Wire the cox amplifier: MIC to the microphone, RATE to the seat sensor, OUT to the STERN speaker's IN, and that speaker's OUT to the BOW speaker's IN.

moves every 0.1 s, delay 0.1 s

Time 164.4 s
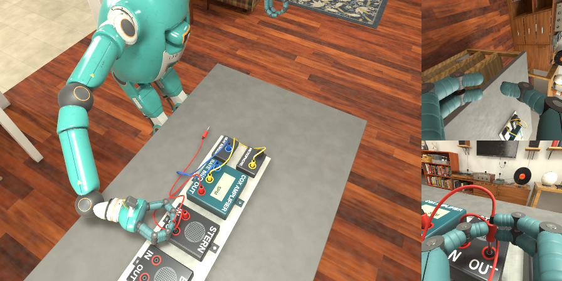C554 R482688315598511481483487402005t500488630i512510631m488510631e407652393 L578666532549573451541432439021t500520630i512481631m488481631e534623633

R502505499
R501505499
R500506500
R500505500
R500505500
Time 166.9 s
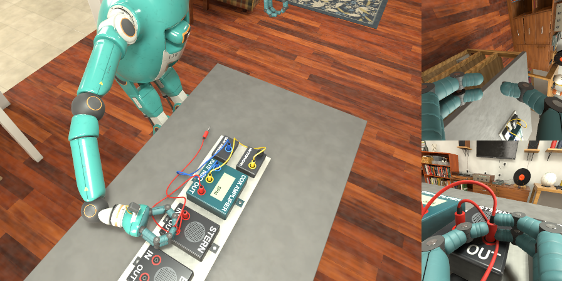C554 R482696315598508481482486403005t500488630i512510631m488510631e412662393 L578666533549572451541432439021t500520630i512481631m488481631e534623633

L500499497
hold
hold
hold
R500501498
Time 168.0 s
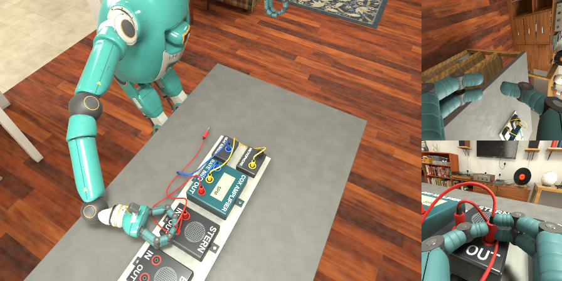C554 R482696315598508481482487402005t500488630i512510631m488510631e411661393 L578666532549573451541432439021t500520630i512481631m488481631e534623633

R498500500t500498499i500504499m500504498
R496499501t500492500i500509500m500509499
R491497501t500492501i500509501m500509500
R485494502t500493500m500508500
R477491505t500498500i500503500m500503500
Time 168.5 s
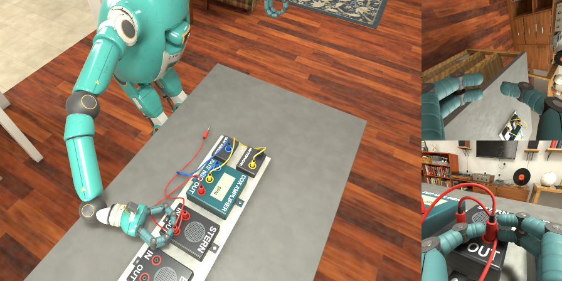C554 R480695315598508481482486403020t500481630i512518631m488518630e407658393 L578666532549573451541432439021t500520630i512481631m488481631e534623633

R467486507
R460479509t500501500i500499500m500499501
R458473509i500499500m500499500
R462466508500499498500m500499500
R468460507500499497500
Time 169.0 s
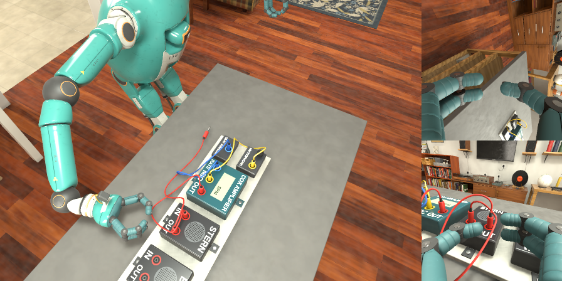C554 R460684319598508481482486403022t500480630i512518631m488519631e395642397 L578666532549573451541432439021t500520630i512481631m488481631e534623633

R477454505499500496500
R486452503499500496500
R494456502499500496500
R498463501
R500473500500499498500
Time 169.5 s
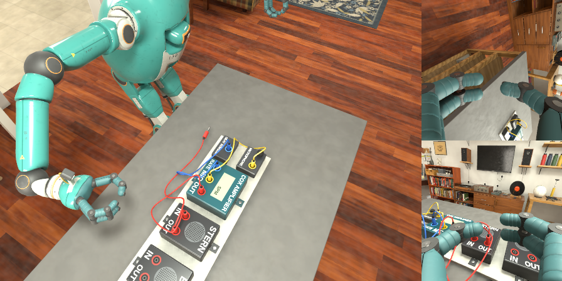C554 R451660321598501480481486403022t500480630i512518631m488519631e392627401 L578666532549573451541432439021t500520630i512481631m488481631e534623633

R500482500
R500491499
hold
hold
R500501500
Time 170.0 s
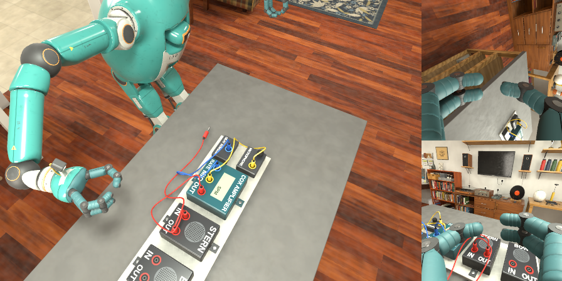C554 R450653321598500481481486403022t500480630i512518631m488519631e392625402 L578666532549573451541432439021t500520630i512481631m488481631e534623633

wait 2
B500498498
B501494493
B502487485
B502481476
B503475469
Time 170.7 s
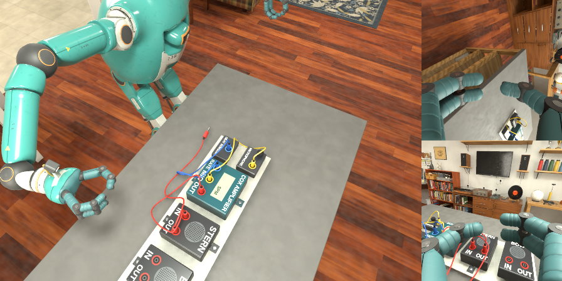C554 R443653318598500478478486403022t500480630i512518631m488519631e384625399 L577666524547573450539432438021t500520630i512481631m488481631e536623624

B504470465
B504467462
B503466459
B503467459
B504468461
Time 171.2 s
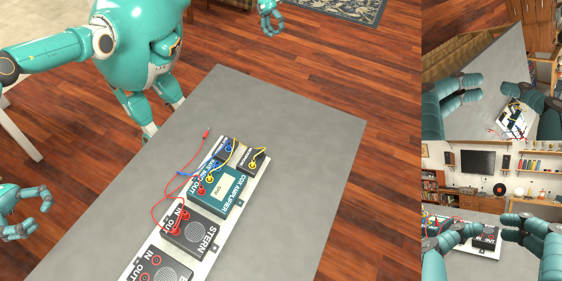C554 R404653303593500464465487407022t500480630i512518631m488519631e357625393 L566666489539573444529432433021t500520630i512481631m488481631e540623593

B504471465
B503475470
B502481476
B501487483
B501493492
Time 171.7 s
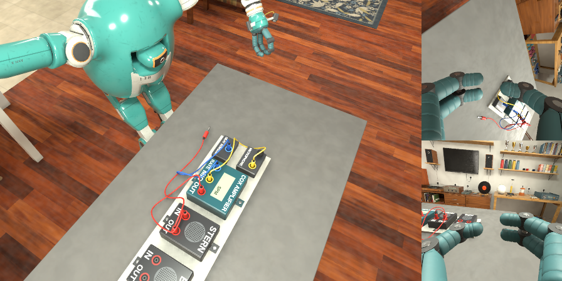C554 R371653296589499454454487412022t500480630i512518631m488519631e337625391 L554666461533573440521432430021t500520630i512481631m488481631e541623570

hold
hold
hold
hold
hold
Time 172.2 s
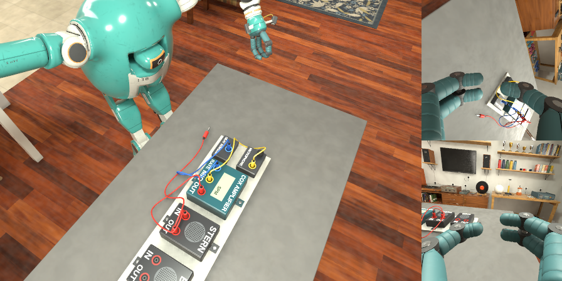C554 R370653296588499453454486412022t500480630i512518631m488519631e337625390 L553666460532573439521432430021t500520630i512481631m488481631e541623570

hold
hold
R501500501
R506501505499496502500
R513503511498492505500
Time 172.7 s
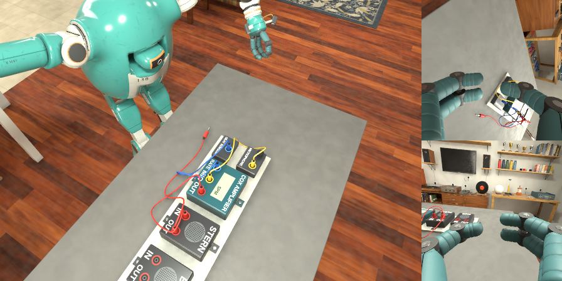C554 R370653297589500455456485412022t500480630i512518631m488519631e337625390 L553666460532573439521432430021t500520630i512481631m488481631e541623570

R523506519496485508500
R532507526494479510500
R540510532491475509500
R544512537488472508500
R546513539485470507500
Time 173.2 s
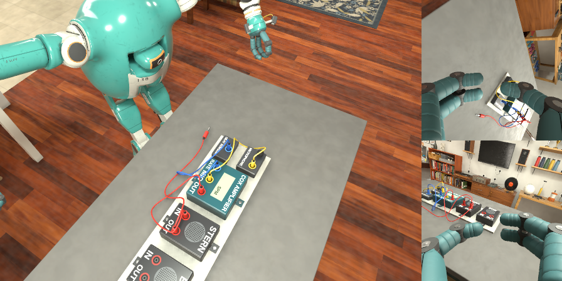C554 R386657310599510487490470405021t500480630i512518631m488519631e338627389 L553666460532573439521432430021t500520630i512481631m488481631e541623570

R547512539484469505500
R547513538482469502500
R546513537481469500500
R545513536481469498500
R544512535480470497500
